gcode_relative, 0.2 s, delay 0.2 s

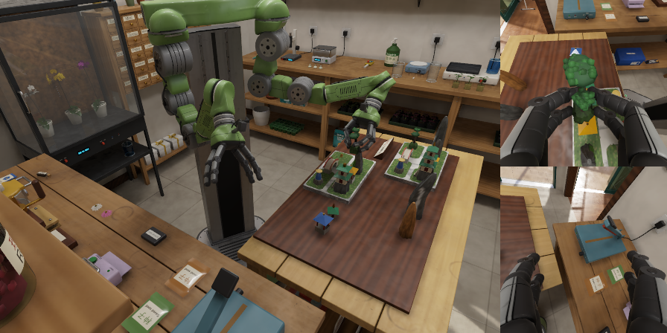R 588 -159 301, 69 -13 -71, 20 -91 36, 126, tips 18 -74 147, 18 74 147, -18 74 147, -18 -74 147. L 465 343 211, 32 -62 -72, -89 -45 -1, 3, tips 18 12 143, 18 -7 141, -18 -23 146, -18 23 146. Base. Camera 1255 -356 793, -78 29 -55, 38 92 -5

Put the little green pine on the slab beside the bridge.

T1 G91 G1 X0.0 Y-0.5 Z-0.1
T2 G91 G1 X0.0 Y-0.5 Z0.2 A0.0 B0.0 C0.0 S2.5
M100 (base) -19.9 25.7 5.0
